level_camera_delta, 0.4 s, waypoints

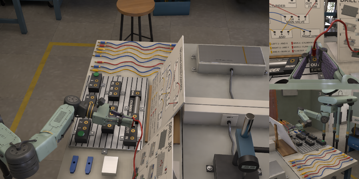R -43 1092 987, 97 20 -16, -17 0 -99, 12. Base. Camera 1199, -1 68 73, 100 2 0

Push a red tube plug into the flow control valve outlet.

R503503498500500501488
